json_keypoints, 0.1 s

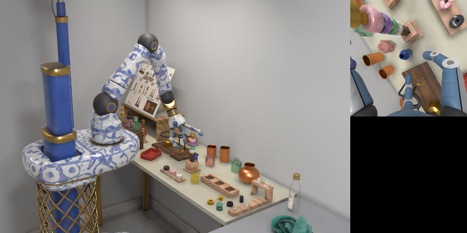R 475 -36 118, 18 -39 -90, -36 83 -43, 115, tips 0 -111 126, 37 21 147, -37 21 147. Base. Camera -832 -1779 996, 55 77 -32, 82 -58 1
{"arm": {"points": [453.4, 10.6, 226.3, 499.8, -92.4, 147.5, 450.9, 19.4, 88.8], "thumb": [0.0, -111.4, 126.1], "index": [37.2, 21.2, 146.6], "middle": [-37.2, 21.3, 146.6]}, "base": [0.0, 0.0, 0.000]}

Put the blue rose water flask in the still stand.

{"arm": {"points": [486.8, -7.8, 220.9, 515.8, -119.2, 145.0, 486.0, -1.7, 83.1], "thumb": [0.0, -111.8, 126.4], "index": [37.8, 21.0, 146.7], "middle": [-37.1, 21.7, 147.1]}, "base": [-0.1, 0.0, 0.000]}
